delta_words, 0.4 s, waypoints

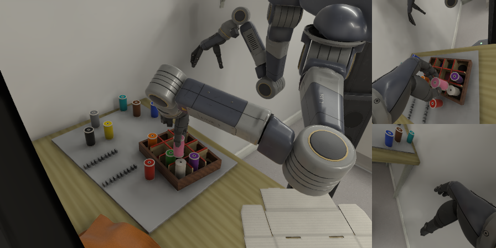R 116 515 1183, 0 100 0, -100 0 5, 96, tips 15 -12 123, 21 106 124, 4 106 125, -13 107 122, -28 104 102. L 5 484 631, 0 100 -1, -13 -1 -99, 22, tips 15 -27 124, 24 -65 125, 6 -64 125, -10 -41 57, -21 -41 52. Base. Camera 627, 3 57 82, 100 -5 0

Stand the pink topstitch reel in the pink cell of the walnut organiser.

R right 0 tipaway 0 L right 16 down 23 away 47 tipaway 0 close 15t502478493i498511497m500511496r499499499l500499498 B500500500
